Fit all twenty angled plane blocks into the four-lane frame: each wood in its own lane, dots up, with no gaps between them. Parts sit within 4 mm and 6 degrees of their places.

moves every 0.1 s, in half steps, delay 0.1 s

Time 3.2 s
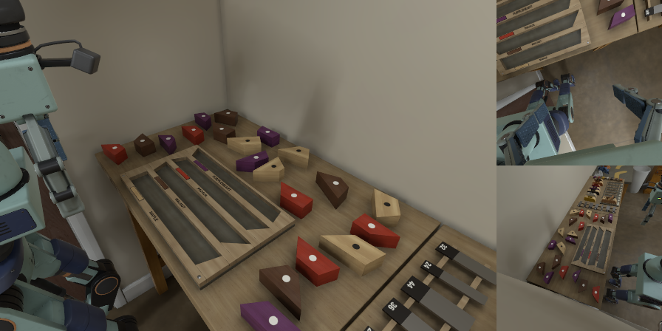C535 R431563329500600501558501419138e353466359

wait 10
R502502501500498500460
R514506502500494500460
R531514504500486500460
R560530507500472500460
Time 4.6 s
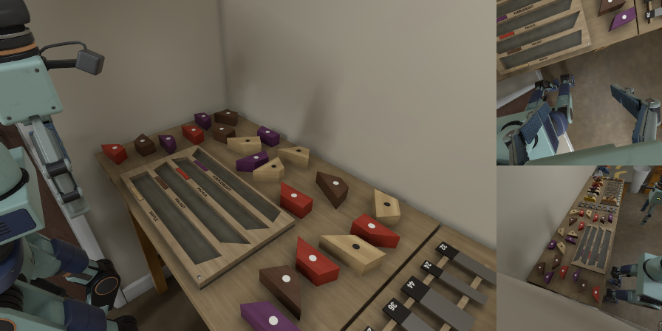C535 R433564330500600501561501421126e355466359

R586542511500458500460
R605552513499450502460
R613556514498446499468
R617558515499442497500
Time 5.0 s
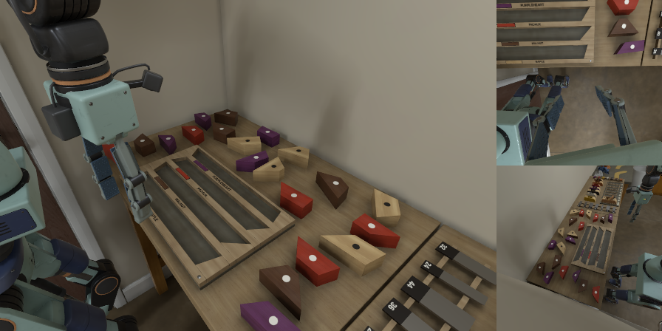C535 R452574332498600501583502444069e376467363

R617556515499442497500
R618556514501442498500
R618556514501444498500
R617556515499444497500
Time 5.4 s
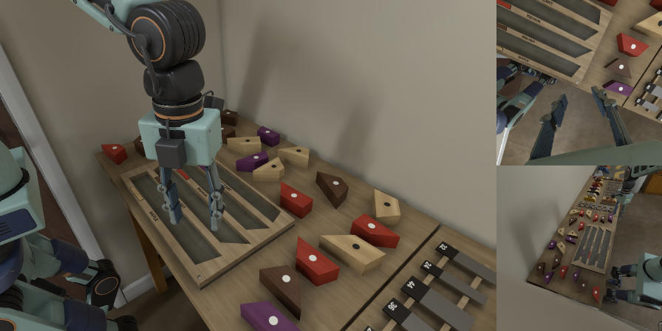C535 R475585335498600500598502480059e403477366

R619558516499442497500
R619558514501442498500
R619558514501442498500
R618556514500444496500
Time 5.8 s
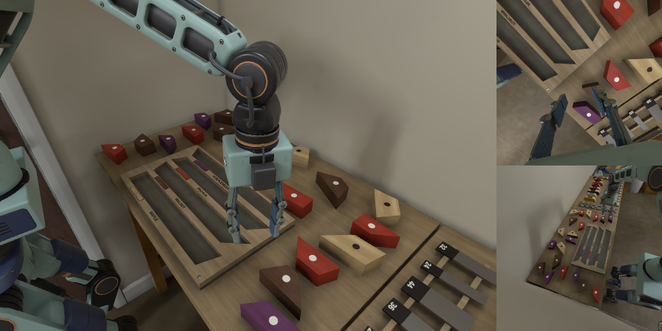C535 R500598338498600500598502522059e424494363

R611554513500446496500
R597552512501454498500
R574550509501466498500
R544538503500480496500
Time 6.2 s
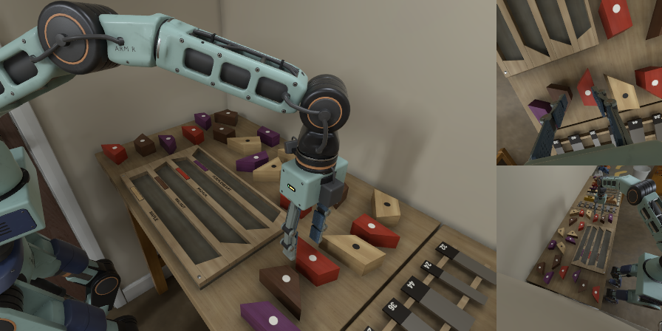C535 R523610341498600500581502558059e441519358

R520526499500492496500
R507510499
hold
R502500501500500500500
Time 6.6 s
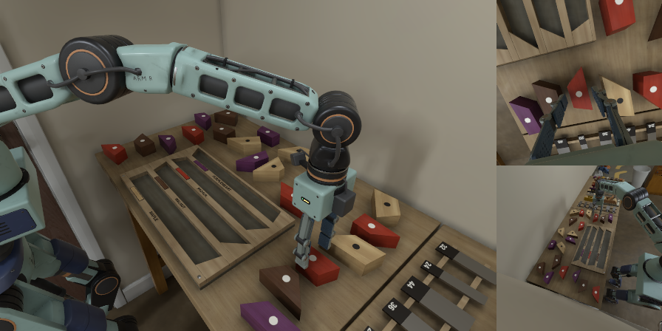C535 R529616342499600499576501565059e445530356

hold
R500500500
R498500499
R498512499501500498500
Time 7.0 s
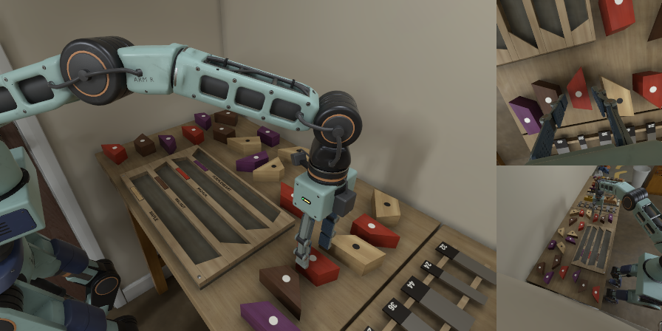C535 R529616342499600499576501566059e445530356

R501524498502500496500
R501528498
R500524500500500500476
R500516500
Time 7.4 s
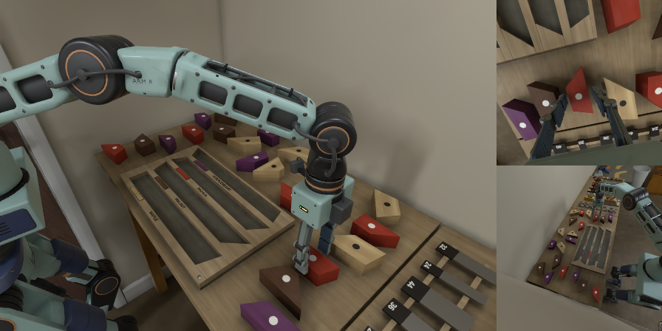C535 R529620341501600500576500565059e445530356

hold
hold
hold
hold
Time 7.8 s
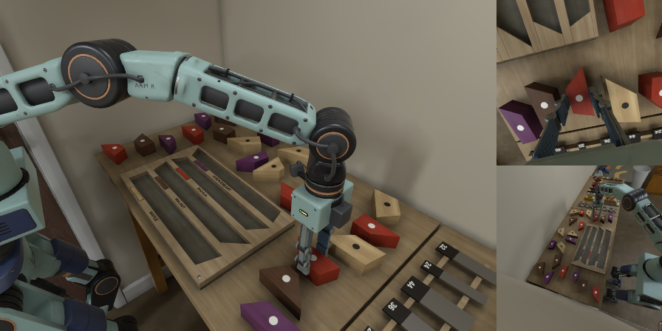C535 R529622341500600500576500565044e445531356

R500496500
R499482502
R497466503500502500500
R488446514500514500500
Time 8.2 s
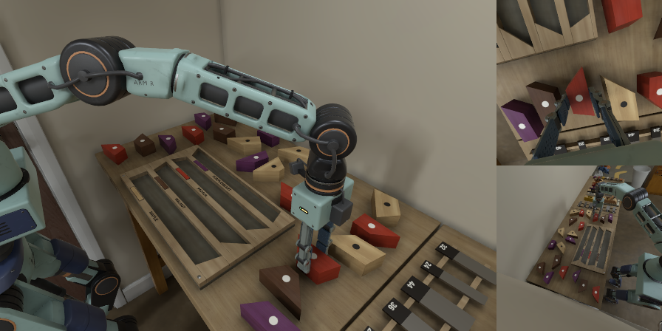C535 R529620342500600500576500565044e445530356

R473434530500530500500
R455436553497550501500
R440452566497566503500e458416567
R434476577497574503500e456428575
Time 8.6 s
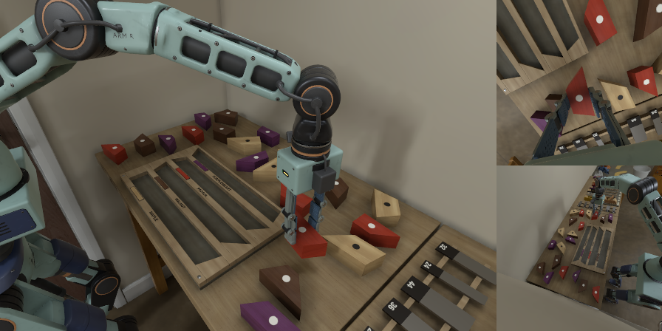C535 R522607350500600499591500541044e439516362

R429490579497578503500e455440572
R428498581497580501500e455450568
R428500581497580501500e456460566
R429500579497580503500e456468564
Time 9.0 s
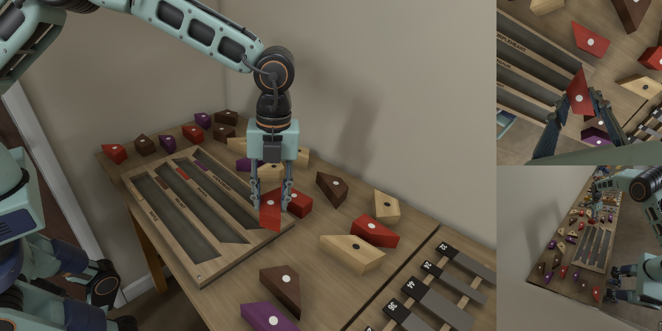C535 R507605367498600497599501484044e429501378

R428500581497582501500e455470564
R431498580497580501500e452474560
R431498580497580501500
R431500580496578500500
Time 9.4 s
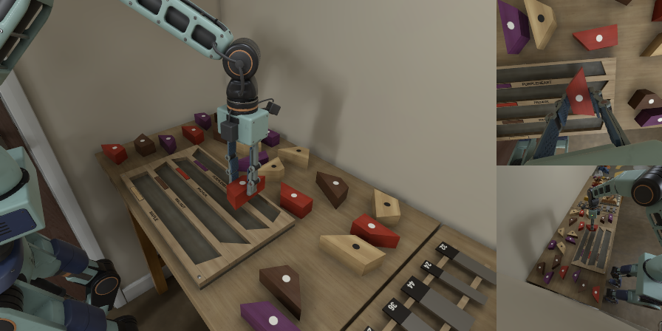C535 R491605384496600496571500430044e418494392

R430500582496580500500
R428500581496582500500
R429498579494580500500
R431498580494580500500e443498555
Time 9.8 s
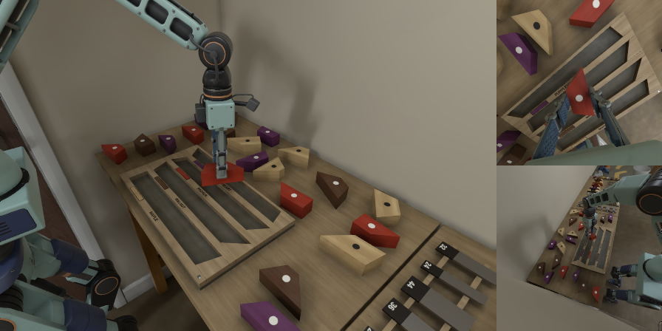C535 R476605402494600496519497402044e406490403

R430500582494582500500e441500554
R428500581494582500500e441502549
R431500578494580500500
R436502573494572498500
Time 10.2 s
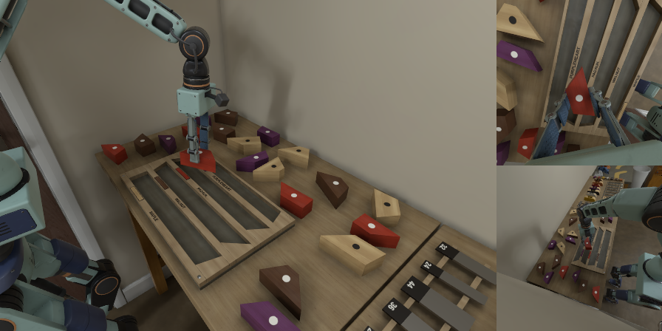C535 R460605419492600495459492409044e393489415

R440508566494564498500
R453522552494548498500
R467536538497530501500
R482536523499514502500
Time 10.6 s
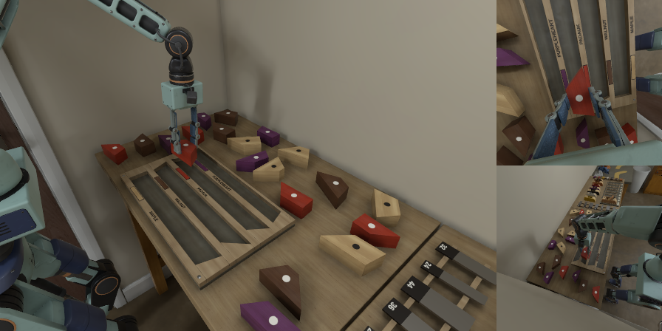C535 R448609432491599494425489434044e382491423

R491528511
R496516505
hold
hold
